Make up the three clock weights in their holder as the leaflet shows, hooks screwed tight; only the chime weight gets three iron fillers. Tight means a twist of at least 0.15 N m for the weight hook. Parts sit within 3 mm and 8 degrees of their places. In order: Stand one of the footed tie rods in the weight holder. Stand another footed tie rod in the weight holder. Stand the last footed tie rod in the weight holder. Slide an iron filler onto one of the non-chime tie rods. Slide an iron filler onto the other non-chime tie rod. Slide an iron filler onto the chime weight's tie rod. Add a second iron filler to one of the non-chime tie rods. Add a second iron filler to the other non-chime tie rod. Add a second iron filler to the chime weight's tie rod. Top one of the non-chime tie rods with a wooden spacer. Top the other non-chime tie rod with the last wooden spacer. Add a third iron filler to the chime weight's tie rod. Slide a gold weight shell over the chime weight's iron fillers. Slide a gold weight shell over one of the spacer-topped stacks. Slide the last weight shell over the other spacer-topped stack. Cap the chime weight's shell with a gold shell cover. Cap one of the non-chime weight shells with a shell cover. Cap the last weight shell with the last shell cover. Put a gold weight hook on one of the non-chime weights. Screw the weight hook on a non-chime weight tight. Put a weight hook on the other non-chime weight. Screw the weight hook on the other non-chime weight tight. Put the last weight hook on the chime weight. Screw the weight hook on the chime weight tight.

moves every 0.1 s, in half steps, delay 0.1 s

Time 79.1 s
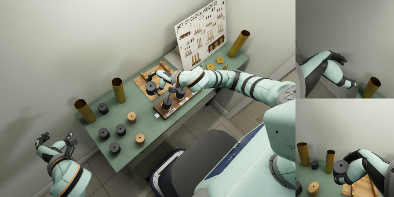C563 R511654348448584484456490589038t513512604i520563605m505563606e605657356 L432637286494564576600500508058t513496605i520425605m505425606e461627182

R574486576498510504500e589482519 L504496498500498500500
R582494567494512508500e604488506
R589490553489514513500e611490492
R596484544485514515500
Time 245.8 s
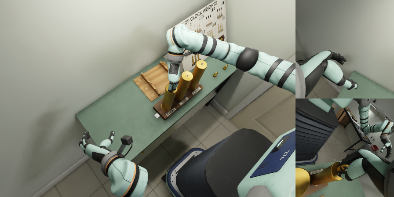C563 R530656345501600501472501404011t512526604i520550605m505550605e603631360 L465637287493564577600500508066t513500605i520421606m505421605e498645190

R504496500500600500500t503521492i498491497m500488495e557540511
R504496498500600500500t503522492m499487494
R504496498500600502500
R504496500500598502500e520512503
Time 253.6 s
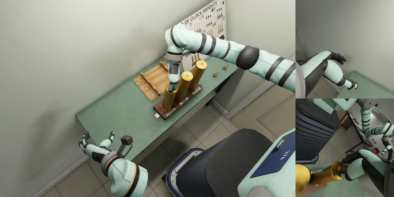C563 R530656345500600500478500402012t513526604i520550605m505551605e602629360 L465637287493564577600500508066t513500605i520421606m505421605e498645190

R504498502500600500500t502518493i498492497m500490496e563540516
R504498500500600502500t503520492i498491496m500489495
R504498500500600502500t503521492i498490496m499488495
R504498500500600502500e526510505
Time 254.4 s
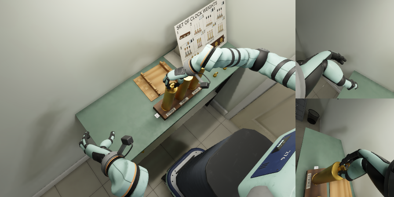C563 R530656345501600500402501519011t511527604i521550604m504551605e618637366 L465637287493564577600500508066t513500605i520421606m505421605e498645190

R502498500500600500500
R504496500502600500500
R504496500502576500500t502511497i498495499m500494498
R502496500502534500500t500499500i499500500m500501500
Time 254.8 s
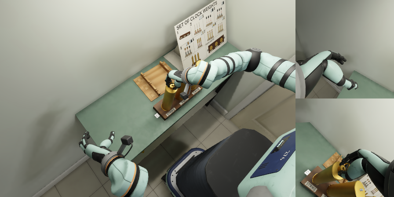C563 R530656345500600500449500586010t511527604i521550605m504550605e604631361 L465637287493564576600500508066t513500605i520421606m505421605e498645190

R504496502500486498500i500501500m500502500
R506498502500438498500t500499500i500501500m500502500
R504498500500408500500t500499500i500502500m500503500
R504498500500398502500t500498500i500502500m500503500
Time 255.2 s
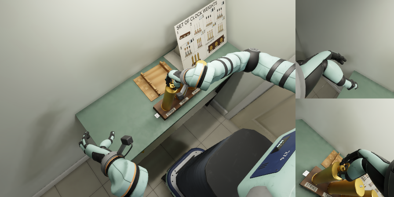C563 R530656345501600500438500578015t511525604i521552605m504552605e608634362 L465637287493564577600500508066t513500605i520421606m505421605e498645190

R502496500500398502500t501495500i500506500m501506500
R502496498500398500500i499506500e537512510
R502496498498398500500
R502498500498400502500i499502500
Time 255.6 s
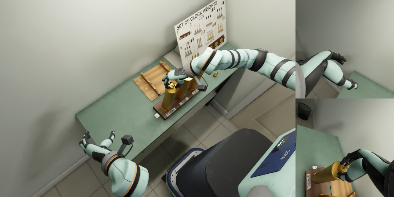C563 R530657345501600501400501502025t512521604i520559605m505558605e619638366 L465637287493564577600500508066t513500605i520421606m505421605e498645190

R502496502498400502500e484498495
R502496500498400502500i500499500
R502496500498400500500t501505500i500495500m500495500
R502496498498400500500t501504500
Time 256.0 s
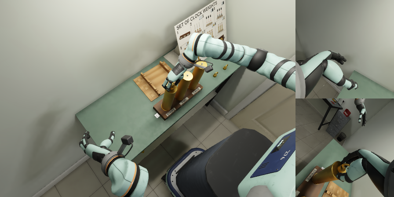C563 R530657345500600500427501432026t512520604i520559605m505559605e612634364 L465637287493564576600500508066t513500605i520421606m505421605e498645190

R502496498500400500500t500504500i500495500m500495500
R502496498500400500500t500503500i500495500m500495500
R502496498500424500500t500503500i500495500m501499500
R502496500502466500500t500501500i500495500
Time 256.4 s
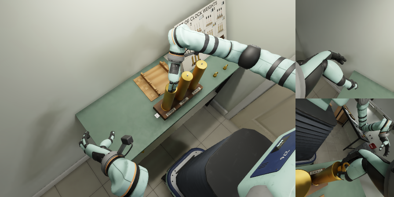C563 R530656345500600499493499400016t513524604i520553605m505553606e598625359 L465637287493564576600500508066t513500605i520421606m505421605e498645190

R504496500502492500500t499500500i500499500m500499500
Rt500509497i499496498m500494498
Rt502518494i498491497m499490496
R502498500502524500500t503524491i498488496m499488495e514518503
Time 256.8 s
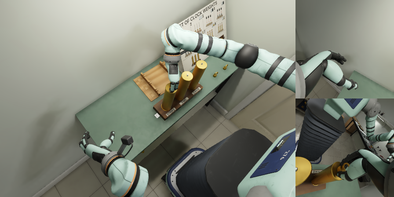C563 R530656345500600500502500400014t513525604i520551605m506552605e597624359 L465637287493564576600500508066t513500605i520421606m505421605e498645190

R502496500502564500500t502519493i499490496m499490495
R504496500500592500500t501519493
R504496500498600500500t501520492i498490496m500490495
R504496500500602502500t502522491i498490496m500489495e565538520
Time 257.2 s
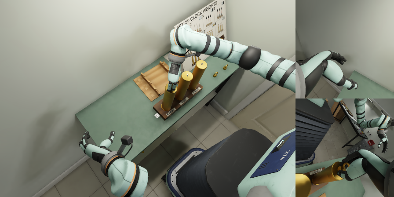C563 R530656345500600501461501408011t513526604i520550605m505551605e606631362 L465637287493564577600500508066t513500605i520421606m505421605e498645190

R504496500500602502500
R502496500500600502500
R502496500500600502500e526506505
R504496500500600502500
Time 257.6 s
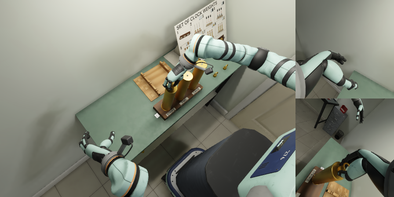C563 R530657345501600501404501471011t512527604i521550605m506552605e619637366 L465637287493564577600500508066t513500605i520421606m505421605e498645190

R504496500500600500500
R504496500500600500500e466492492
R502496500500600502500
R502496498500602502500
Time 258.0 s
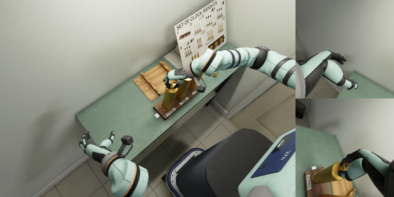C563 R530657345501600500407501538011t512527604i521550605m506552605e616635366 L465637287493564576600500508066t513500605i520421606m505421605e498645190

R504496498500602500500
R504496500500576500500t502511496i499495498m499494497
R502496500502534500500t500499500i500500501m500499500
R504496498500486498500i500501500m500501500
